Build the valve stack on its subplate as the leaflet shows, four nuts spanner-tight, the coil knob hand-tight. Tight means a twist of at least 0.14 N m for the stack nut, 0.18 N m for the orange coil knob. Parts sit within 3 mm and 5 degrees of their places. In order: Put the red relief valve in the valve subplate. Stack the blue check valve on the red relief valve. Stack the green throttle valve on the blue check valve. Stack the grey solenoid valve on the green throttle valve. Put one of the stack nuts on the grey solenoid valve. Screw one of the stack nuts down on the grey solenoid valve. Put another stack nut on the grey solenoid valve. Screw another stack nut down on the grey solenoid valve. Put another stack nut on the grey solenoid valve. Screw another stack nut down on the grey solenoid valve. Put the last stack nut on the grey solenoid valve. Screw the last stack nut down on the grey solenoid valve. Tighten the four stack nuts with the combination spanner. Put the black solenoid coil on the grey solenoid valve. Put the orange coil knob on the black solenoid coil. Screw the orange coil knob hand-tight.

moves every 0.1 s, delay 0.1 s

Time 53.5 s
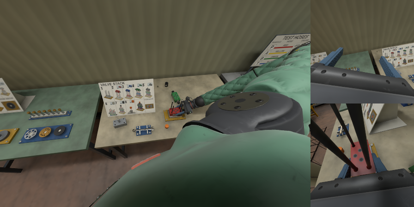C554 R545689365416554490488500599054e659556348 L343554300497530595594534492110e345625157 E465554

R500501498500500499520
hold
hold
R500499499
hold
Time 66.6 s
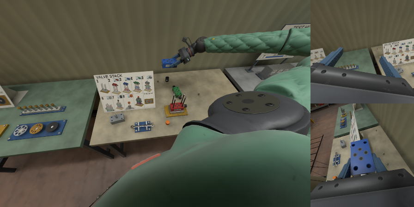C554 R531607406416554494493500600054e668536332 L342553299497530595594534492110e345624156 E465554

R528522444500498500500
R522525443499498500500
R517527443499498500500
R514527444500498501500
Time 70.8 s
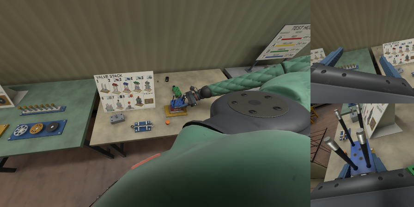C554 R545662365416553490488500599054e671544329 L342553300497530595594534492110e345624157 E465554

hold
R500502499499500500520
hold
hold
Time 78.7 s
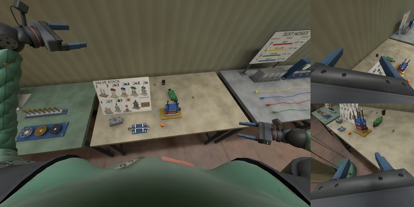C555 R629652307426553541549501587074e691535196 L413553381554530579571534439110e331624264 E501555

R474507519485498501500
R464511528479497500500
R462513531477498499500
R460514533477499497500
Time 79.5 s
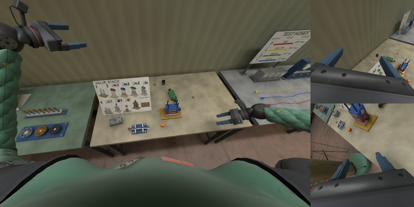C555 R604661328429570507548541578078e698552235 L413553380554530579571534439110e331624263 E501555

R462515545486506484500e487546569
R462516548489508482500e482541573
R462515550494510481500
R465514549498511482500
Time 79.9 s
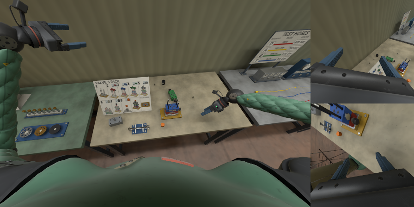C555 R588668348446584496563544564078e693570262 L413553381554530579571534439110e331624263 E501555

R464513550501512483500
R464513551504513485500
R465512550508513487500e465525558
R464512551510513489500e463524554
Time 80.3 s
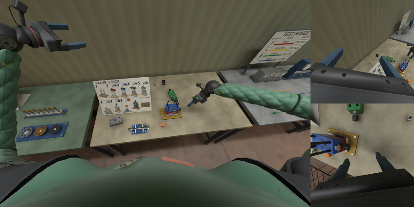C555 R574674369467595503581526552078e682583287 L413553380554530579571534439110e331624262 E501555

R462512551512513491500e461526549
R461512551514512494500e460527544
R462511548515511496500
R466509542514510498500
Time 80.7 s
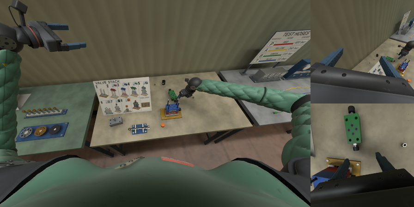C555 R558680391482596523592508539078e667593307 L413553380554530579571534439110e332624262 E501555

R475507530511507499500
R485504518508504500500
R495502507504502500500
hold
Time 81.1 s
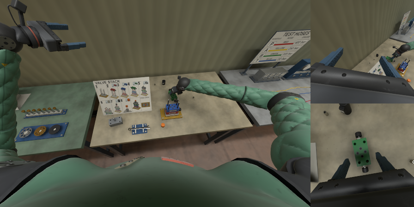C555 R547683405488591539596500529078e656601316 L413553379554530579571534439110e332624261 E501555

hold
hold
R501499499
hold
hold
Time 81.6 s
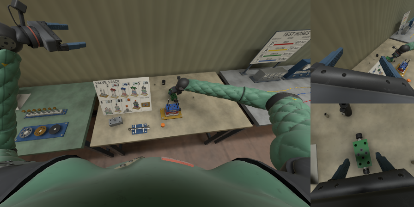C555 R546683406488591540596500529078e655602316 L413553379554530579571534439110e332624262 E501555

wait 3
R502499499
R503499499
R503499498
hold
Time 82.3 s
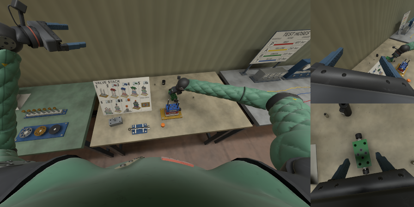C555 R546683406488591540596500529078e656602316 L413553379554530579571534439110e332624262 E501555

R501499499
hold
R500503500
R500515500
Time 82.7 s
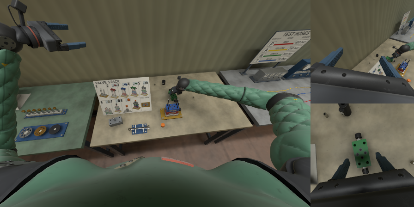C555 R547683406488591540596500529078e656602316 L413553379554530579571534439110e332624262 E501555

R500524501e490511504
R500525502e489511505
R500521502e489511504
R500517501e491510503
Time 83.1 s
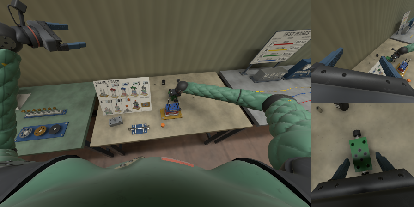C555 R546694407488591540596500529078e653606316 L413553380554530579571534439110e332624262 E501555

R500510500e492507503
R501504500501501500500e494504503
hold
R501499499500500500500
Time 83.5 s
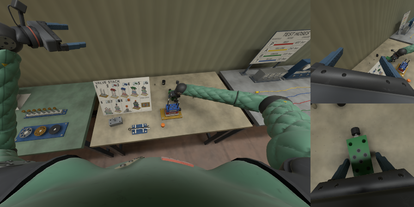C555 R546697407488591541596500528078e652608316 L413553379554530579571534439110e332624262 E501555

hold
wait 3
R500498499
R500498500
hold
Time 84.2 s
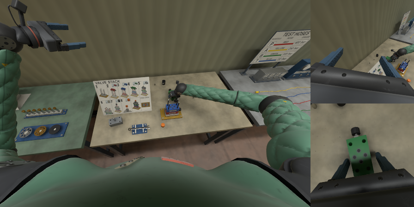C555 R546697407488591540596500528078e652608317 L413553379554530579571534439110e332624262 E501555

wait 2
R501499499500500500460
R501499499500500500460
R501498499500500500460
R501498499500500500460
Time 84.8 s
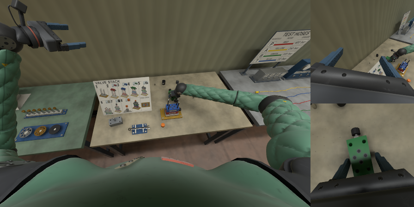C555 R546697408488591540596500528063e652608317 L413553379554530579571534439110e332624262 E501555

R501498499501500500490
R501498499501500500490
R501499499500500500490
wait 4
R501486498
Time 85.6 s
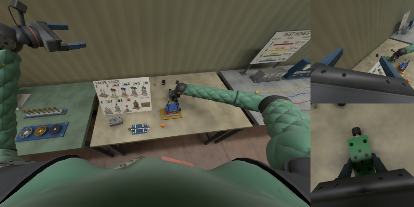C555 R546697408488591540596500528054e652608317 L413553379554530579571534439110e332624262 E501555

R500471496501498500500
R498456493501493501500
R498448486501488501500e515473501
R497442480501483500500e518467500
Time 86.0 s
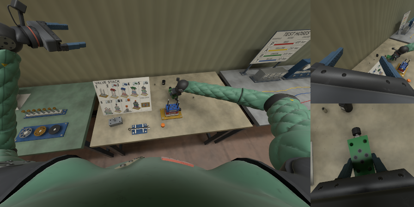C555 R545682404484591539593500537054e657600315 L413553379554530579571534439110e332624261 E501555

R496438477500480500500e518466498
R496438476500479500500e517467497
R496438475500478501500e516467496
R495438472500475501500e516469494
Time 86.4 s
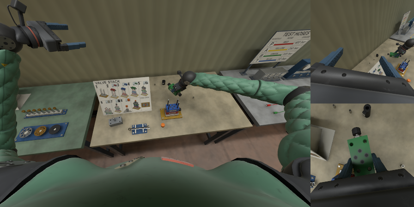C555 R544661396476591534580499560054e663589314 L413553379554530579571534439110e332624261 E501555

R495440469500473501500e514469494
R495454465501471501500e512475493
R494466463501469501500e509481494
R495484462500468501500e505491495
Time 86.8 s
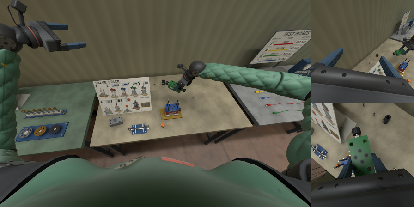C555 R541640382464591521550500587054e670576310 L413553379554530579571534439110e332624262 E501555

R495498463500468501500e502498497
R496509463500468501500e500503498
R497512465500471500500e498504501
R498509474500478500500
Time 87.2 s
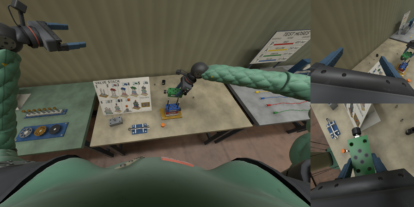C555 R539641367458591503506500600054e673574308 L413553380554530579571534439110e332624262 E501555

R498505482500486501500
R499501490500492501500
hold
hold
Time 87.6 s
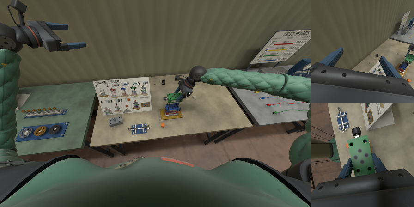C555 R538644361459591495488500599054e673575308 L413553379554530579571534439110e332624262 E501555

R502503499
R503509499500501500500
R503511499
R501508499
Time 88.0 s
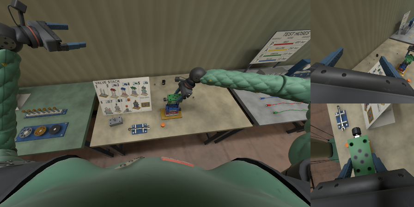C555 R539648362459591495489500599054e672577307 L413553380554530579571534439110e332624262 E501555

R501506498
R502506498
R502502499
hold
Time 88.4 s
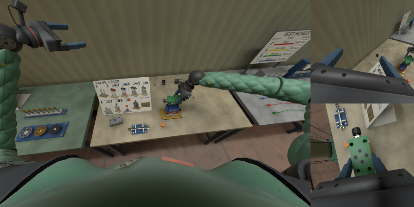C555 R539651361459591495488500599054e672578307 L413553380554530579571534439110e332624262 E501555

hold
hold
R502510498
R502523498
R502531499e493513504
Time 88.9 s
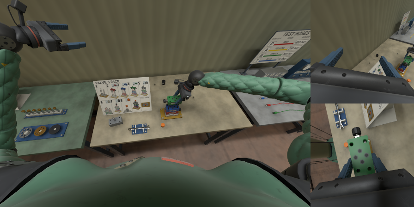C555 R538653362459591495488500599054e672579307 L413553379554530579571534439110e332624262 E501555

R502530499e493512504
R502523498e494511503
R502514498e496508502
R502508498e496505503
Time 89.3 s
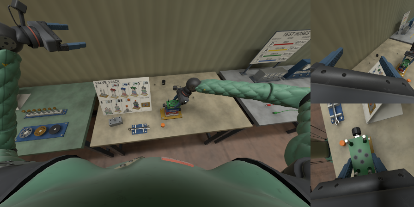C555 R538666361459591495488500599054e670584308 L413553380554530579571534439110e332624262 E501555

R502505498
hold
hold
hold
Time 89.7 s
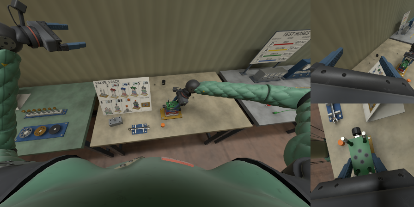C555 R538669362459591495488500599054e670586308 L413553379554530579571534439110e332624262 E501555

R502502499500500500520
hold
hold
hold
hold
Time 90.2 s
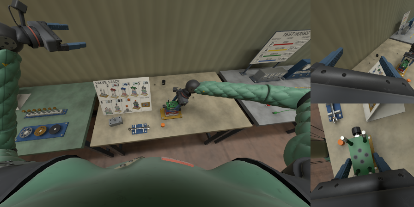C555 R539670362459591495488500599074e670586308 L413553380554530579571534439110e332624262 E501555

hold
hold
hold
R506486499500500500504
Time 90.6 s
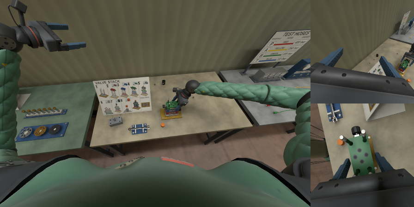C555 R539670362459591495488500599074e669586308 L413553380554530579571534439110e332624262 E501555

R512472500
R516463501
R514460500
R512455500e509479495
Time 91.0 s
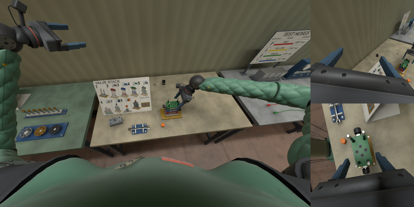C555 R544656362459591495488500599078e674579304 L413553380554530579571534439110e332624262 E501555

R508452500e507478498
R504450500e504479501
R501451499
R501461499
